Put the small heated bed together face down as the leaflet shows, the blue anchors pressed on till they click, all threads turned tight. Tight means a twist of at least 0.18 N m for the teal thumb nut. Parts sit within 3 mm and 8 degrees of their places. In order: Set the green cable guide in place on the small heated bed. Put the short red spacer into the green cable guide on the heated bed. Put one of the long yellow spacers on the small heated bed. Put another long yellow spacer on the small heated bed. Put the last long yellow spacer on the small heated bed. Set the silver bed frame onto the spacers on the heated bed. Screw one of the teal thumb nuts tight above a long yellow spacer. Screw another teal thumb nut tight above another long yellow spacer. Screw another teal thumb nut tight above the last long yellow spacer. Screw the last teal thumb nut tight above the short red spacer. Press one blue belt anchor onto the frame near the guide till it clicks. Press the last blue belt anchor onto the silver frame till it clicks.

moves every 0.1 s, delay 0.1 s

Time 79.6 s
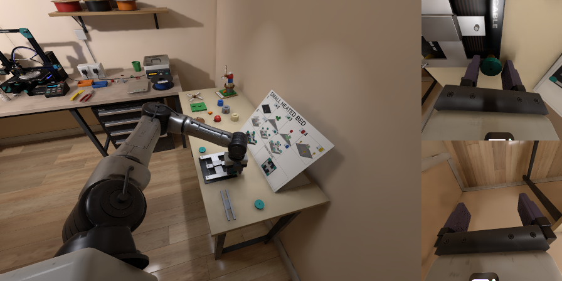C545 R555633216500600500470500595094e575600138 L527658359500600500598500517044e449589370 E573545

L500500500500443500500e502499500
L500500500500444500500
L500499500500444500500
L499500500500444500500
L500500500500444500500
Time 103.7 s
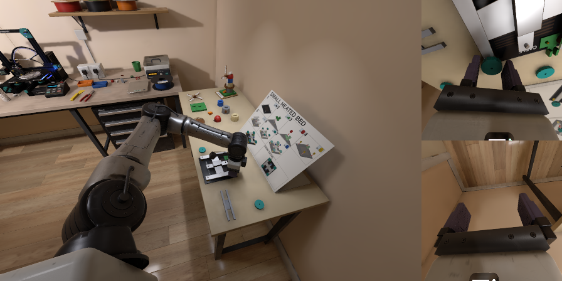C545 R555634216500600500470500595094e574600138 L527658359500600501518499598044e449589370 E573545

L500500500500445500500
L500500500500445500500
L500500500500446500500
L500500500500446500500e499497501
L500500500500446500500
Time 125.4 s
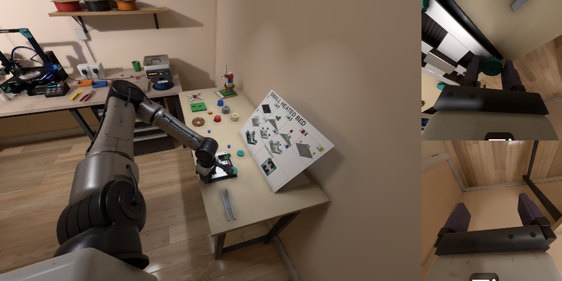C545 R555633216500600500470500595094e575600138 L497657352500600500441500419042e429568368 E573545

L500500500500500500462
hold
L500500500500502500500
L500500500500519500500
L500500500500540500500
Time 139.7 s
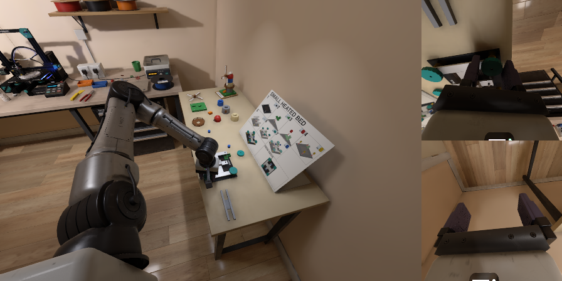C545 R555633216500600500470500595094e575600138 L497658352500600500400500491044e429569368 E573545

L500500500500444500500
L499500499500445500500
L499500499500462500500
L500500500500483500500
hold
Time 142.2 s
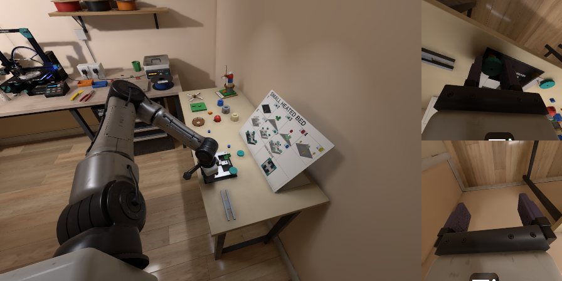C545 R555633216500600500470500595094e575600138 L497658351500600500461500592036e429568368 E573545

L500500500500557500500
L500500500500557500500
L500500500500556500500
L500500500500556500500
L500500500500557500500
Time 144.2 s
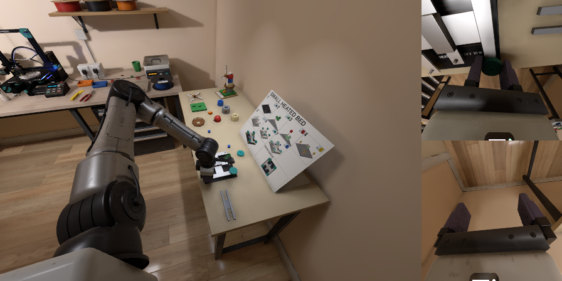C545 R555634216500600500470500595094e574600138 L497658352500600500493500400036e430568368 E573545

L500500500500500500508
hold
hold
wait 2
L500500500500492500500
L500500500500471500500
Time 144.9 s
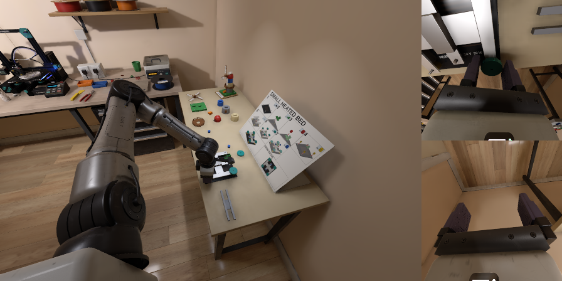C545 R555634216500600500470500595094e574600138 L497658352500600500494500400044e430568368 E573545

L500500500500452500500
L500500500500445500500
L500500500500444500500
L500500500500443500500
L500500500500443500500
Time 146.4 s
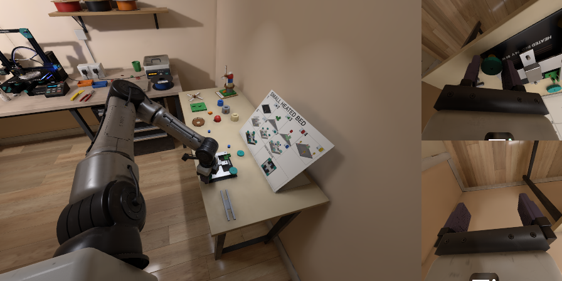C545 R555634216500600500470500595094e574600138 L497658352500600500537500593044e429568368 E573545

L500500500500443500500
L500500500500444500500
L500499500499444500500
L500499500499444500500
L500500500500444500500
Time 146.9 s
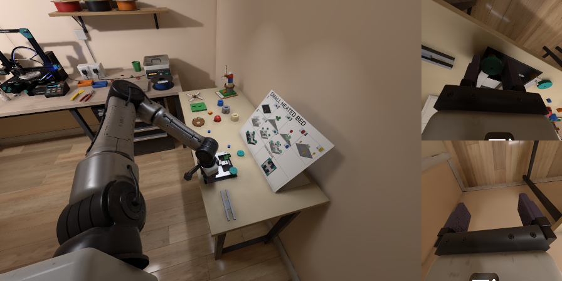C545 R555634216500600500470500595094e574600138 L497657352500600499432500573044e429568368 E573545

L500500500500443500500
L500500500500443500500e497503500
L500500500500452500500
L500500500500473500500
hold
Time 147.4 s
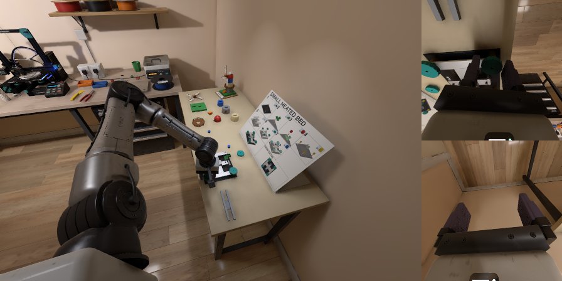C545 R555634216500600500470500595094e574600138 L497657352500600500401500489044e429569368 E573545

hold
L501499500500500500460
L501499500500500500460
L500500500500500500460
hold
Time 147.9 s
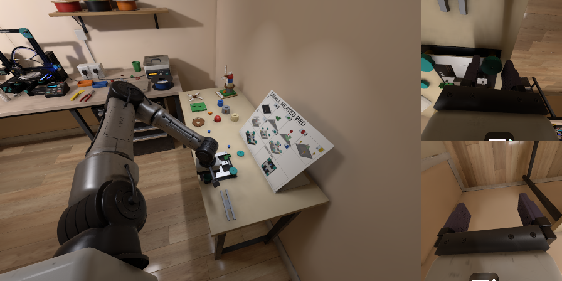C545 R555634216500600500470500595094e574600138 L497657352500600500401500486044e429569368 E573545

hold
L500500500500501500462
hold
L500500500500500500500
L500500500500507500500
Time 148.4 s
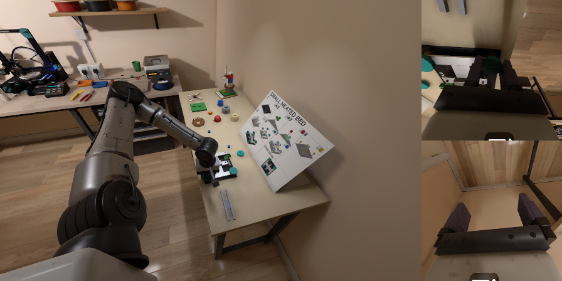C545 R555634216500600500470500595094e574600138 L497657352500600500401500487037e429569368 E573545

L500501500500526500500
L500502500500542500500
L500502500500549500500
L500503499500551500500
L499504499500551500500
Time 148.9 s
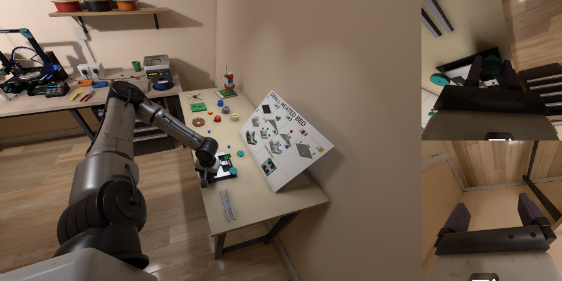C545 R555634216500600500470500595094e574600138 L497657352500600500411500545037e429569368 E573545

L499504499500551500500
L499505499500550500500
L499506499500550500500
L499507499500551500500
L499507499500544500500
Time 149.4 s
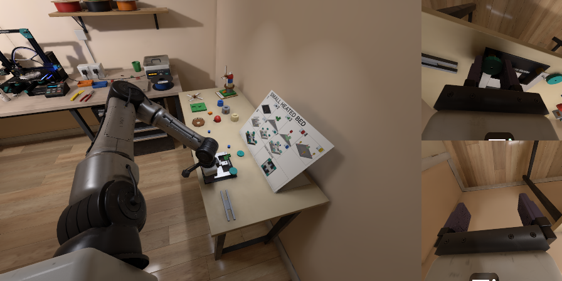C545 R555634216500600500470500595094e574600138 L497658351500600500481500598037e429569368 E573545

L499507499500524500500
hold
L499507499500501500500
hold
hold
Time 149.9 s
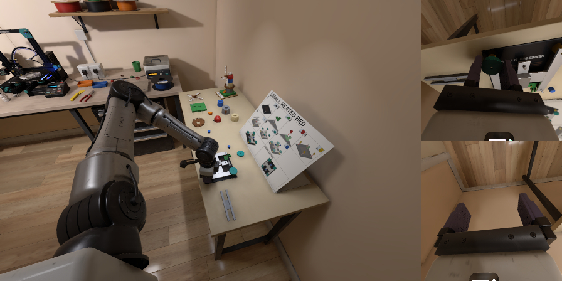C545 R555634216500600500470500595094e574600137 L497658351500600500512500599037e429569368 E573545

L499507499500521500500
L499507499500543500500
L499507499500552500500
L499507499500553500500
L499507499500554500500
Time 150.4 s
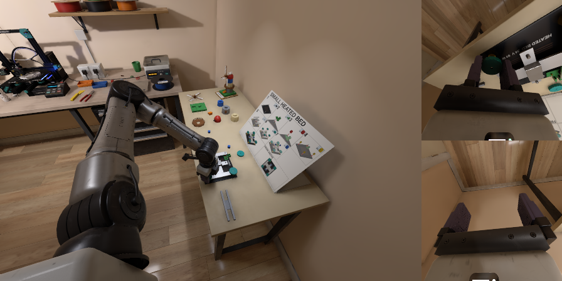C545 R555634216500600500470500595094e574600137 L497658351500600500557500582037e429569368 E573545

L499507500500554500500
L499507500500554500500
L499507500500550500500
L499507500500532500500
L499507500500513500500
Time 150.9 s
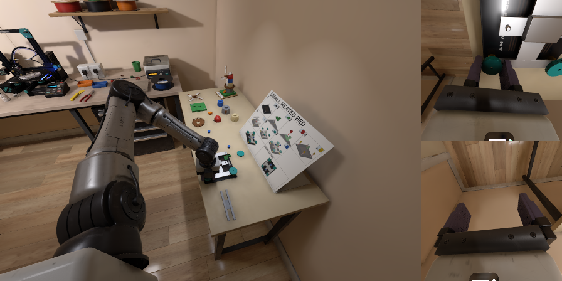C545 R555634216500600500470500595094e574600138 L497658351500600500600500502037e429568368 E573545

hold
hold
L499507500500513500500
L499507500500525500500
L499507500500531500500
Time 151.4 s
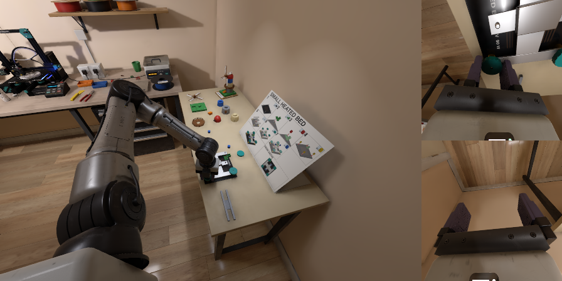C545 R555634216500600500470500595094e574600138 L497658351500600500598500479037e430568368 E573545

L499507500500529500500
L499507500500519500500
hold
hold
hold
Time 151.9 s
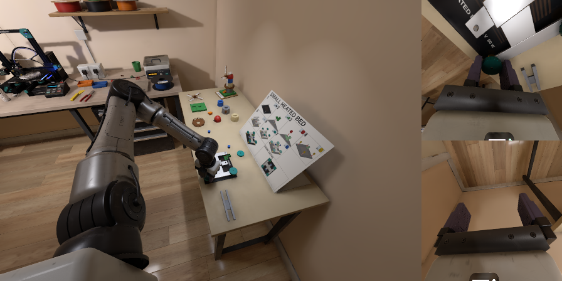C545 R555634216500600500470500595094e574600138 L497658351500600500586500449037e430568368 E573545

L499507499500514500500
L499507499500524500500
L499507499500519501500
L499506499500508501500
hold
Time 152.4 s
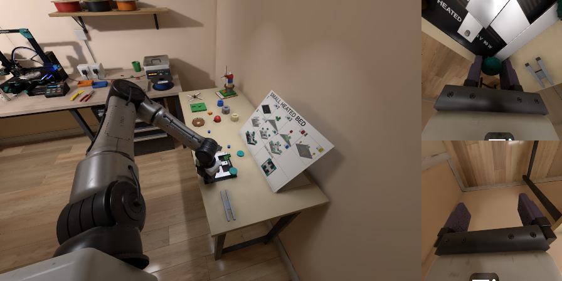C545 R555634216500600500470500595094e574600137 L497658351500600500573500432037e430568368 E573545

hold
L499506499500517500500
L499507499500531500500
L499506499500525500500
hold
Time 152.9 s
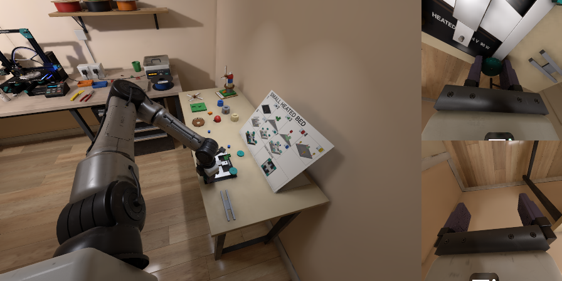C545 R555634216500600500470500595094e574600138 L497658352500600500552500415036e430568368 E573545

hold
hold
L499503499
L500501500500500500510
L500500500
hold
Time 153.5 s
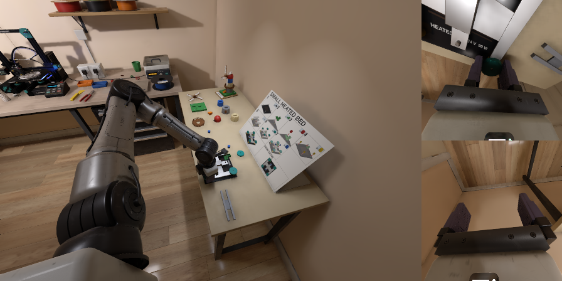C545 R555634216500600500470500595094e574600138 L497658352500600500549500413036e430568368 E573545

hold
hold
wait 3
L500494500
L499488501500497500508e495494498
L499484506500483500500
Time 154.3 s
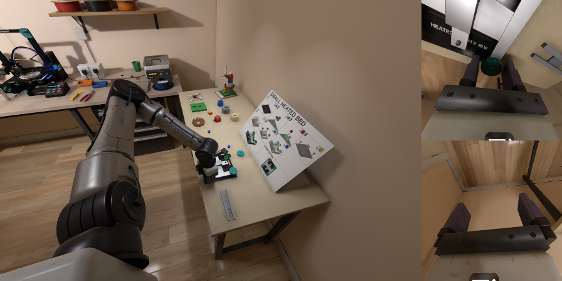C545 R555634216500600500470500595094e574600138 L497657351500600500549500413046e430567368 E573545

L498485512500468500500
L497489519500460500500
L496495524500458500500
L495499525500459500500
L495500525500459500500
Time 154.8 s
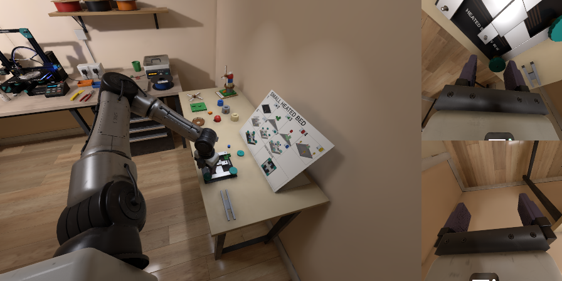C545 R555633216500600500470500595094e575600138 L496651359500600500587500451054e426561367 E573545

L495500525500459500500
L495500525500458500500
L495500525500458500500
L496500525500459500500
L496500525500459500500
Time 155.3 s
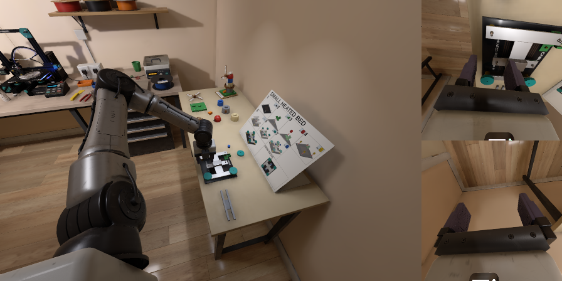C545 R555633216500600500470500595094e575600138 L493651373500600500595500532054e425559366 E573545

L495500525500459500500
L495500525500459500500
L495500525500459500500
L496501524500459500500
L496501524500459500500
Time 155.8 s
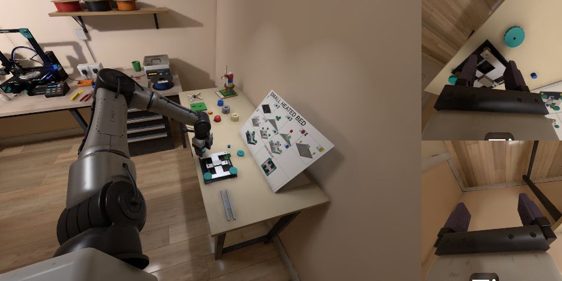C545 R555633216500600500470500595094e575600138 L490651385500600500554500584054e425559366 E573545

L495502525500459500500
L495504524500460500500
L497507517500466500500
L498510510500474501500
L499511504500486500500
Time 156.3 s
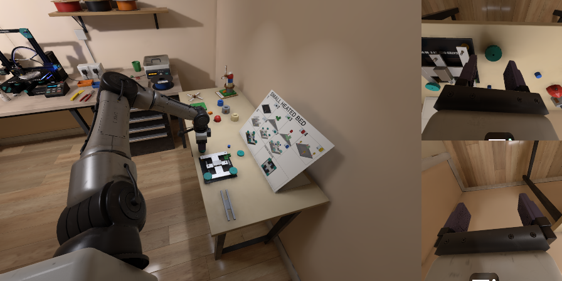C545 R555633216500600500470500595094e575600138 L488652397500600500486500599054e427562367 E573545

L500510501
L500508500
L500507500
L500505500
hold
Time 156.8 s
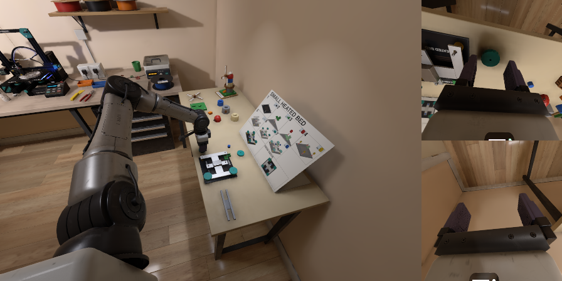C545 R555633216500600500470500595094e575600138 L488657398500600500474500597054e428565367 E573545

L500501500
hold
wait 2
L501504499
L501508498
L501512498500499501500
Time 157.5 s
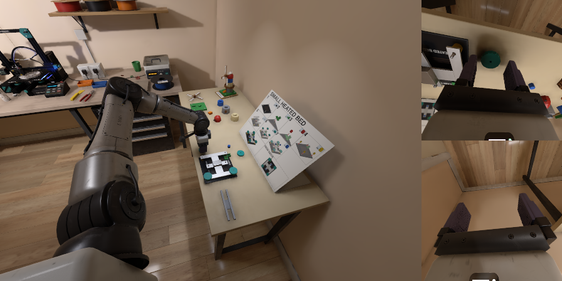C545 R555633216500600500470500595094e575600138 L488659398500600500474500597054e428566368 E573545

L500512499
L500509500500500500500
L500505501
hold
hold
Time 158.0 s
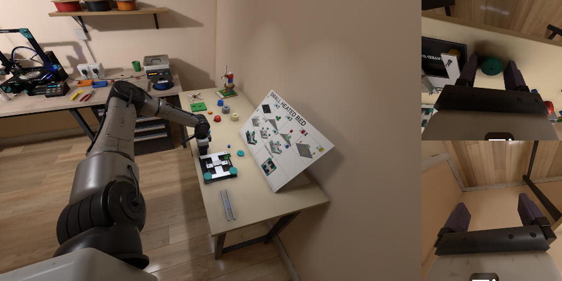C545 R555633216500600500470500595094e575600138 L488664398500600500474500596054e429569368 E573545

L500500500500500500460
L500500500500500500460
L500500500500500500460
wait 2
L500500500500500500460
L500500500500500500462
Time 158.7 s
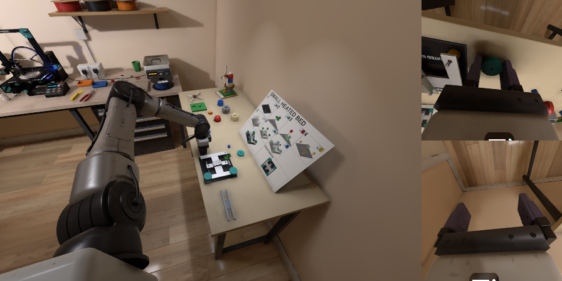C545 R555633216500600500470500595094e575600138 L488664398500600500474500596037e429569368 E573545

hold
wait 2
L500494500500489500500
L500487500500477500500
L500480499500466500500
L500477497500459500500
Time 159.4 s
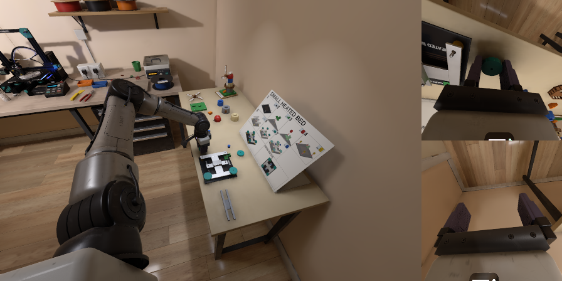C545 R555633216500600500470500595094e575600138 L488660398500600500454500589037e429568368 E573545

L500477493500456500500
L500480488500455500500e492487496
L501486482499455500500
L501492478499455500500
L501497476500455500500
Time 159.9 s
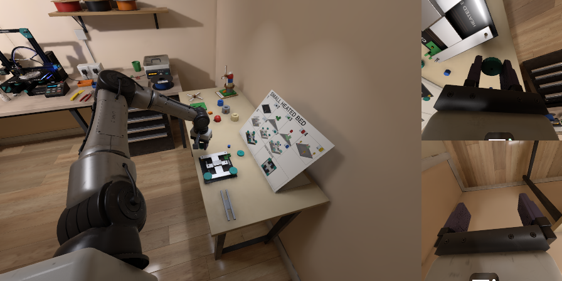C545 R555633216500600500470500595094e575600138 L489650391500600500404500528037e425560366 E573545

L501500476500456500500
L501504481500463500500
L500507487500472500500
L500508494500484500500
L500508498
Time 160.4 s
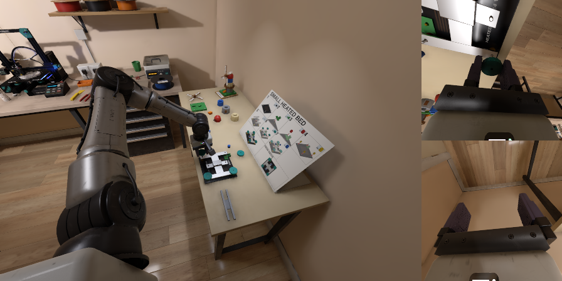C545 R555633216500600500470500595094e575600138 L489652382500600500407500463037e425558366 E573545

L500506500
L500504500
hold
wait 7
L501501500
L501502500
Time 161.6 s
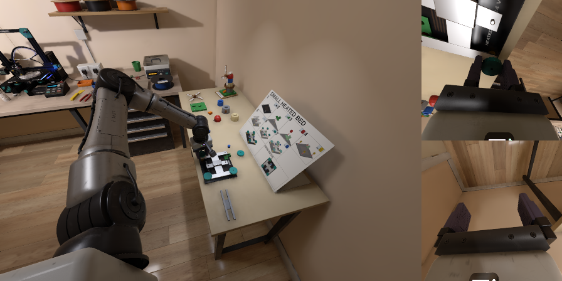C545 R555633216500600500470500595094e575600138 L489654382500600500407500463037e425559366 E573545

L501503499
L500503500
L500504500
L500505500
L500505500
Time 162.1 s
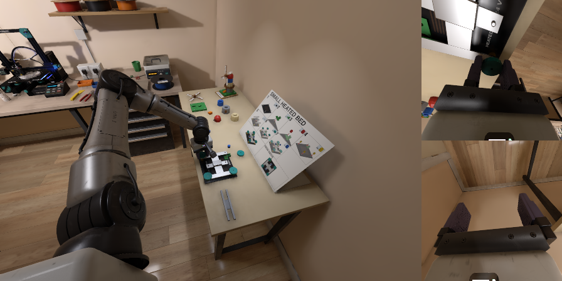C545 R555633216500600500470500595094e575600138 L489655382500600500407500463037e426560366 E573545

L500506499
L500504500
L500502500
hold
hold
L500501500500521500500
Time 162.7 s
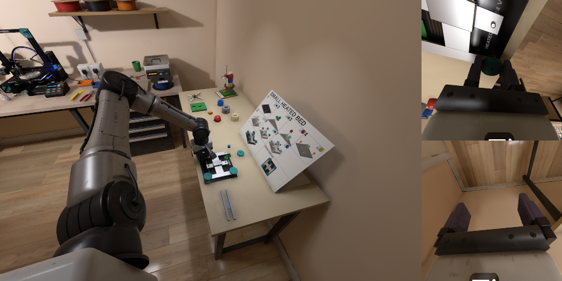C545 R555633216500600500470500595094e575600138 L489657382500600500407500463037e426561367 E573545

L500501500500543500500
L500501500499554500500
L500501500499555500500
L500501500500554500500
L500501500500554500500
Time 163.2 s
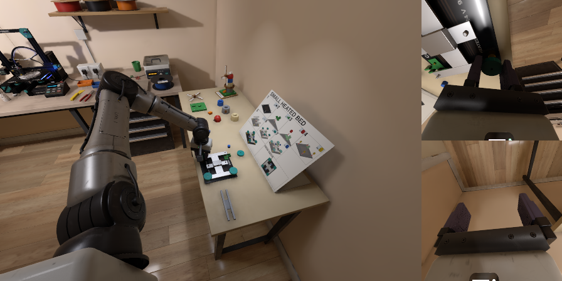C545 R555633216500600500470500595094e575600138 L489657382500600500408500539037e426561367 E573545

L500501500500555500500
L500501500500555500500
L499501500500554500500
L499501500500554500500
L499501501500554500500
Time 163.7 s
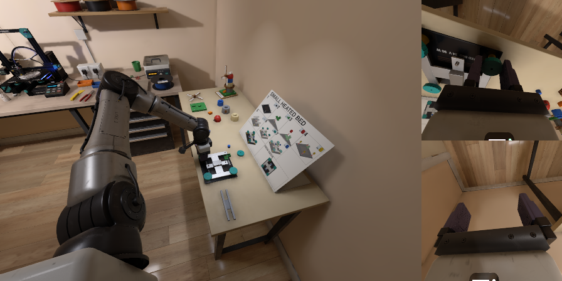C545 R555633216500600500470500595094e575600138 L489657381500600500472500596037e427561367 E573545

L499501501500554500500
L499501501500554500500
L499501501500555500500
L499501501500555500500
L500501501500554500500
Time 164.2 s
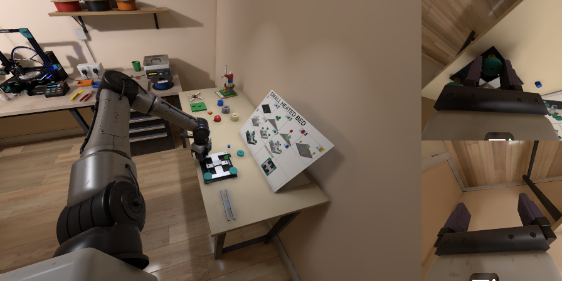C545 R555633216500600500470500595094e575600138 L489657381500600500564500577037e427561367 E573545

L500501501500554500500
L500501501500554500500
L500501501500554500500
L500501501500554500500
L500501501500554500500e498504500
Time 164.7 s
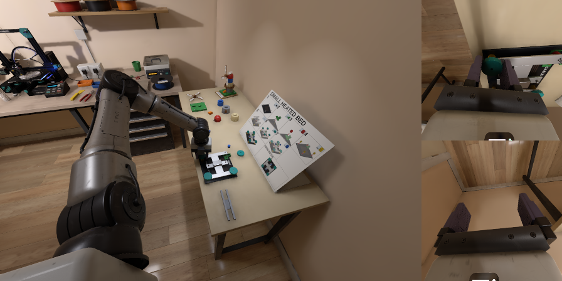C545 R555633216500600500470500595094e575600138 L489657381500600500599500490037e427560367 E573545

L500501501500554500500
L500501501500554500500
L500501501500551500500
L500501501500532500500
L500501501500512500500
